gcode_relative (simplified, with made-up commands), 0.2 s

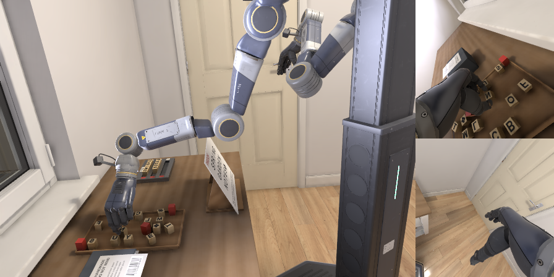R 422 -165 335, 0 0 -100, 100 0 0, 96, tips 15 -12 123, 21 106 124, 4 106 125, -13 107 122, -28 104 102. L 204 659 39, 0 0 -100, 77 -63 0, 13, tips 15 -27 124, 15 -67 125, 7 -43 74, -10 -40 66, -22 -39 59. Base. Camera -587 724 550, 85 -40 -34, -46 -88 -10

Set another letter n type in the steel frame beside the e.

T2 G91 G1 X0.1 Y-0.3 Z-4.5 A0.0 B0.0 C0.0 S12.3
